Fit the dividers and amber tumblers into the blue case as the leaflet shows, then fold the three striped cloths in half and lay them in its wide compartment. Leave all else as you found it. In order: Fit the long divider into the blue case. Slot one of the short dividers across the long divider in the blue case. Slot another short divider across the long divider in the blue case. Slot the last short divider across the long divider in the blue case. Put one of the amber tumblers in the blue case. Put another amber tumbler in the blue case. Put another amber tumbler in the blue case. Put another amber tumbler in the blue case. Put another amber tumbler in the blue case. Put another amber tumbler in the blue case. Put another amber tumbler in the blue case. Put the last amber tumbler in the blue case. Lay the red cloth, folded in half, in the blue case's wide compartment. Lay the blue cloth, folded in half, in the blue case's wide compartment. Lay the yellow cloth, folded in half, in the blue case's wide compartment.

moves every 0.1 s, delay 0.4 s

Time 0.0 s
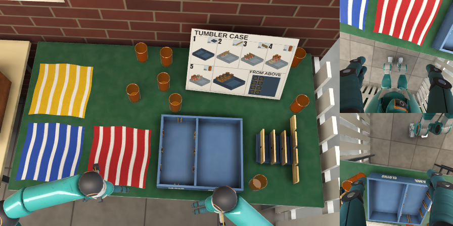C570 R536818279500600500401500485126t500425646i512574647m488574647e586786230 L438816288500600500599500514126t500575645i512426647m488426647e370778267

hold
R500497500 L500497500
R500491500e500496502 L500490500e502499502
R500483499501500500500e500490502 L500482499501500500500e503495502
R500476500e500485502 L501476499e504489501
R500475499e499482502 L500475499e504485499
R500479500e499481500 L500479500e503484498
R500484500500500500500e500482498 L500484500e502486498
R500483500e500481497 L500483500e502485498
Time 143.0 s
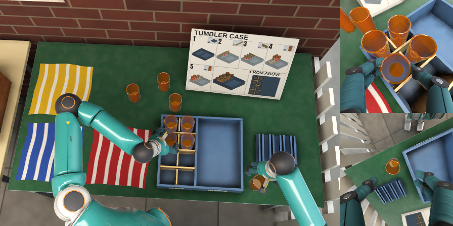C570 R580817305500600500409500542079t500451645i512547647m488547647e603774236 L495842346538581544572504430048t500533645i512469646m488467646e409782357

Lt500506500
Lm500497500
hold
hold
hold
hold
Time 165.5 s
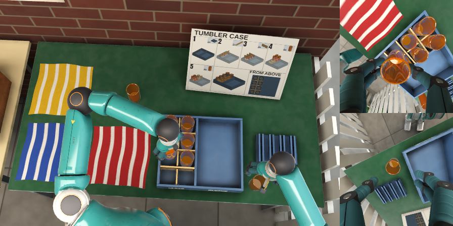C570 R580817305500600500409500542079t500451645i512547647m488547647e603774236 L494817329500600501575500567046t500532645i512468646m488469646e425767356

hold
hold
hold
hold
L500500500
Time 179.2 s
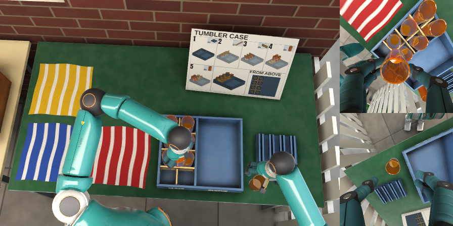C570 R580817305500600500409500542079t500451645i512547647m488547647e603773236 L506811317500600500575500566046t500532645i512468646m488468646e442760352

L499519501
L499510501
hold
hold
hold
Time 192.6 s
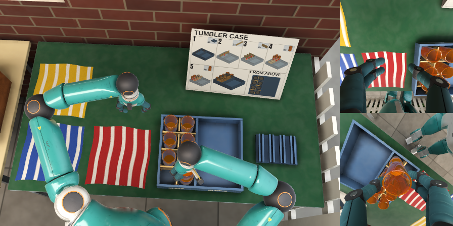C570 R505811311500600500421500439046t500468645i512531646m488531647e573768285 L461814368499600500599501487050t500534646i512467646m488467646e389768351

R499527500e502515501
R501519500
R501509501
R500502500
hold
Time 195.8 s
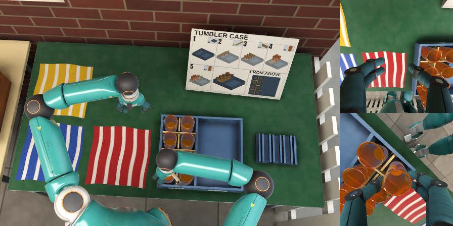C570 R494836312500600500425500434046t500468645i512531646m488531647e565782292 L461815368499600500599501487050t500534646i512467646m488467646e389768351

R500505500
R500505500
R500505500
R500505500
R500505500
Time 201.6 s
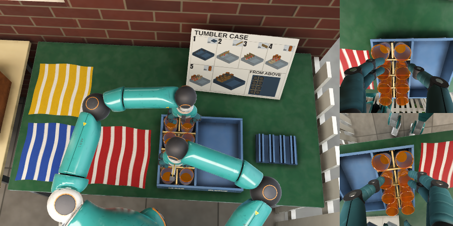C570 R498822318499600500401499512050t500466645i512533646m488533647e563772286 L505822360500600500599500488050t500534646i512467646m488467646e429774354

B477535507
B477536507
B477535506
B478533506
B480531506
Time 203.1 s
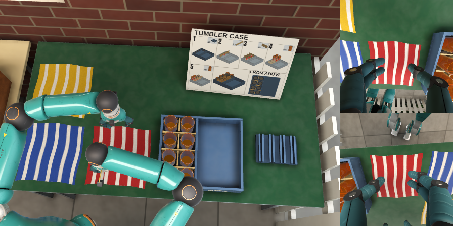C570 R440822313500600500400500506050t500466645i512533646m488533647e509772285 L444822355500600500600500494050t500534646i512467646m488467646e371774346

hold
hold
hold
R500510500 L500510500
R499522500 L499522500
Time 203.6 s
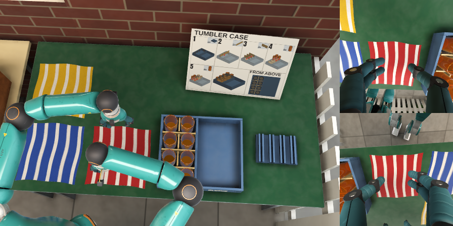C570 R440822313499600500400499506050t500466645i512533646m488533647e509772286 L445822356500600500600500494050t500534646i512467646m488467646e371774346

R499533501 L498534500
R499540501 L498540500
R500544500 L498544500
R500542501 L498543500
R499538501 L499539500
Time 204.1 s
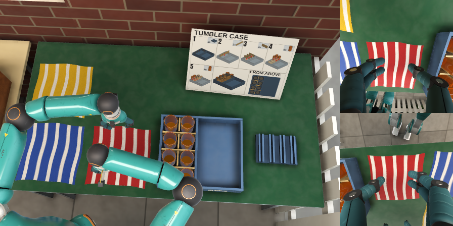C570 R440833314500600500400500506050t500466645i512533646m488533647e510778286 L444833356500600500600500494050t500534646i512467646m488467646e370779346

R499533500 L499534500
R500526500 L498525500
R500518500 L499517500
R500509500500499500500 L500509500
hold
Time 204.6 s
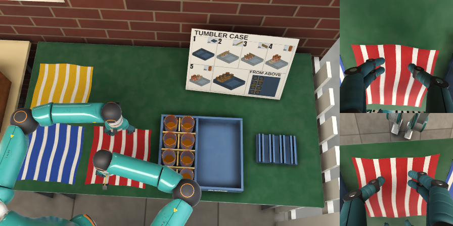C570 R440853314500600500400500506050t500466645i512533646m488533647e509791286 L443853356500600500600500494050t500534646i512467646m488467646e370790346

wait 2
R500501500 L500501500
L500502500
R500502500 L500503500
R500503500 L500503500
R500503500 L500503500
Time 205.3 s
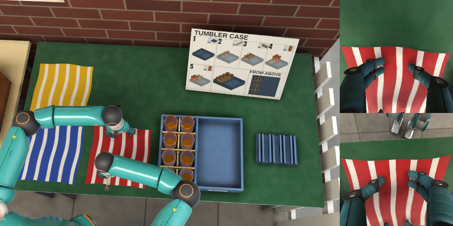C570 R440858314500600500400500505050t500466645i512533646m488533647e509794286 L443858356500600500600500494050t500534646i512467646m488467646e369793346

R500503500 L500503500
R500503500 L500503500
R500502500 L500503500
R500502500 L500503499
R500503500
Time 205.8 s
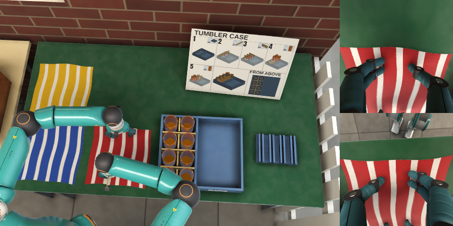C570 R440859314500600500400500505050t500466645i512533646m488533647e509795286 L443859356500600500600500494050t500534646i512467646m488467646e370794346

R500503501 Li500499501
R500502501 Lm500501501
hold
Rm500501500
L500504500
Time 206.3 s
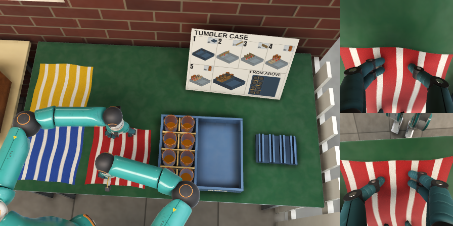C570 R440861314500600500400500505050t500466645i512533646m488533647e509795286 L443860356500600500600500494050t500534646i512467646m488467646e370794346

Lt500500499
R500502501
L500503500500500501500
R500503500500501501500 L500503500500500502500
hold
Rt500500501 Lt500500501
R500502500t500500501 L499503500t500501501
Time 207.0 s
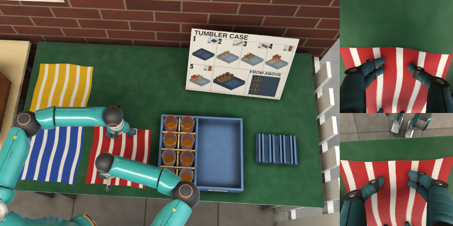C570 R440861314500600500400500505050t500466645i512533646m488532646e509796286 L443860356498600500600502494050t500534645i512467647m488467647e370794346

Ri500501501 Lm500501500
R500503500 Lt500501501i500499500
hold
hold
Rt500503500i500498500m500498500 Lt500498500i500502500m500503500
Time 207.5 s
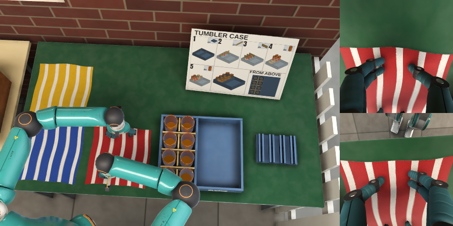C570 R440861314500600500400500506050t500466646i512533647m488533646e509796285 L443860356498600501600502494050t500534645i512467647m488467647e371794346

Rt500508499i500494499m500495500 Lt500493499i500506499m500506499
Rt500513497i500490498m500491499 Lt500488497i500510498m500510498
Rt500514497i500490498m500491499 Li500510498m500510498
R500502500t500517495i500488497m500488497 L500503500t500487497i500512498m500512498
R501502500t500509498i500492498m500490498 Lt500492499i500508499
Rt500492503i500505502m500503502 L501503500t500497501i500505500m500506500
Rm500508503 L500500500500500500500
R500500500t500488503i500509502m500510502 L500500500t500501501i500502501m500503501
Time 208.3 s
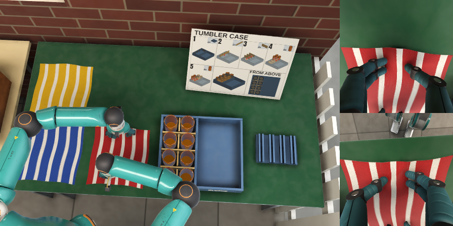C570 R440861314499600500400499506031t500477643i512524645m488527646e509796285 L443860356497600500600503494032t500523643i512475645m488474645e371794346

Rt500491502i500507501m500509501 Lt500499500i500502500
Rt500492502m500507501 Li500503500m500503500
Rt500493502i500504501m500505501 Lt500498500
Rt500493502
Rt500493501i500500501m500502500 Lt500500501
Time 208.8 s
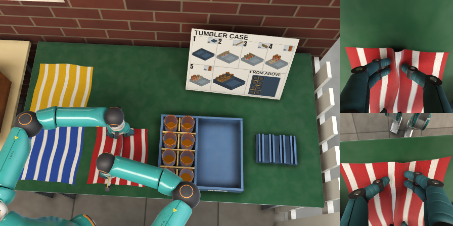C570 R440861314499600500400499506034t500475645i512526646m488526646e509796285 L443860356497600500600503494021t500518643i512481645m488480645e371794346

R501501500i500499500m500501500 Lt500501501i500500501
R502499500t500488501i500503500m500504500 Lt500502501i500499501m500500501
R504499500t500492500i500505499m500503500
R504499500t500498500m500502500
R503500500t500502500i500502500m500500499
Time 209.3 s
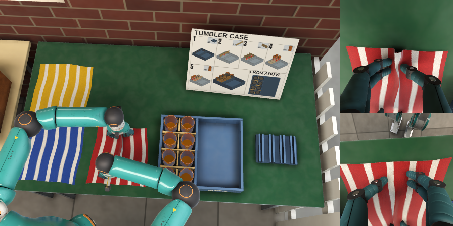C570 R440861314499600500400499506044t500469646i512529647m488531647e509796285 L443860356497600500600503494017t500517644i512483645m488482645e371794346

Lt500502501
R500502500t500502499
R500503500 Li500499501
hold
hold
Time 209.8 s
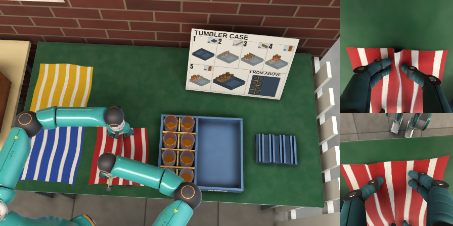C570 R441860314499600500400499506052t500465646i512534647m488533646e510795284 L443860356497600500600503494019t500518644i512483646m488482646e371794346

R500502500 Li500499500
R500503500
R500503500
R500504500
Rt500500501
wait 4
Rt500501500
hold
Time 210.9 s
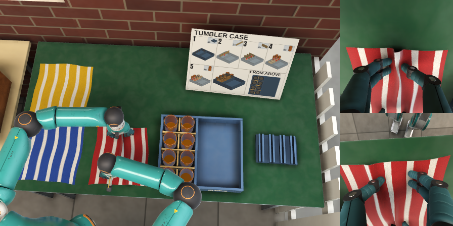C570 R441861314499600500400499506050t500466645i512533647m488533646e510796285 L443860356497600500600503494020t500519645i512482646m488482646e371794346

hold
R500500500
R500496500
R500494500
R501493500
R503496500t500499500
R506499500
R507500500
R506501500
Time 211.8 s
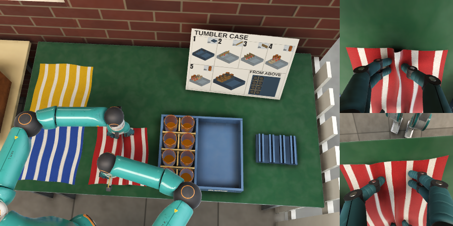C570 R441859314499600500400499506049t500467645i512533647m488533646e510795285 L443860356497600500600503494020t500519645i512482646m488482646e371794346

R503503500
R501505500
R500504500
hold
hold
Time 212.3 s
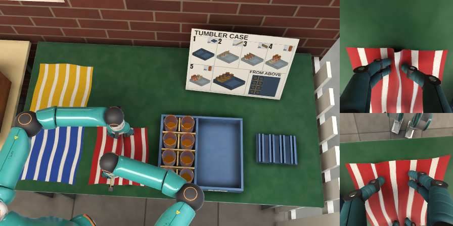C570 R444859314499600500400499506050t500466645i512533647m488533646e512794283 L443860356497600500600503494020t500519645i512482646m488482646e371794346

hold
R500502501
R500503501500500501500
R500504500
R500503500
R500504500
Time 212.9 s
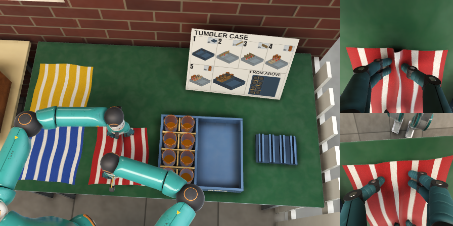C570 R444860314499600500400499506050t500466645i512533647m488533646e512795283 L443860356497600500600503494020t500519645i512482646m488482646e371794346

hold
hold
hold
hold
hold
Rt500501501
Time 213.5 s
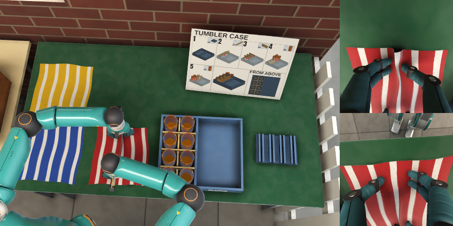C570 R444861314499600500400499506050t500466646i512533647m488533646e512796283 L443860356497600500600503494020t500519645i512482646m488482646e371794346

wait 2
Rt500505500i500495500m500496501 Lt500496499i500503499m500504499
L500503500t500489496i500509497m500509497
R500503500t500505500 L500504500t500481492i500515495m500515495
Rt500506500i500494500m500495500 Lt500482491i500515494m500515494
Rt500506500i500494500m500494500 Lt500487494i500511496m500512496
Rt500506500i500494500 L500502500i500510496m500511496
Rt500506500i500494500m500494500 L500503500m500510497
Rt500506500i500494500m500494500 L500504500t500489495
Rt500506500i500494500m500494500
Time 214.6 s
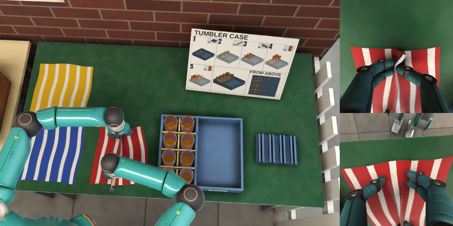C570 R444861314499600500400499506043t500469646i512529647m488529647e512796283 L443860356497600500600503494000t500507640i512491643m488491643e371794345

R500504500t500506500i500494500m500494500 Li500511496
Rt500507499i500494499m500494499 Lm500511496
Rt500507499i500494499m500494499
R499504500i500494500m500494500 Lt500488495
Rt500506500i500495500
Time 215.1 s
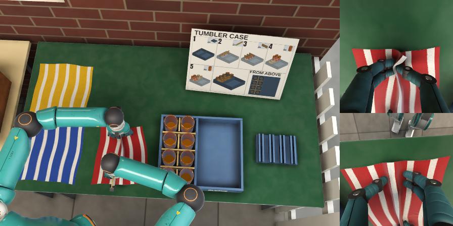C570 R444861314499600500400499506029t500473646i512520647m488520647e512796283 L443860356497600501600503494000t500507641i512490644m488491644e371794345

Ri500495500m500496500
Rt500505500i500495500m500495500 L500504500t500488494i500512496m500512496
Rt500506500i500495500m500494500
Ri500495500m500495500
Rt500506500i500494500m500494500 L500504500i500513495
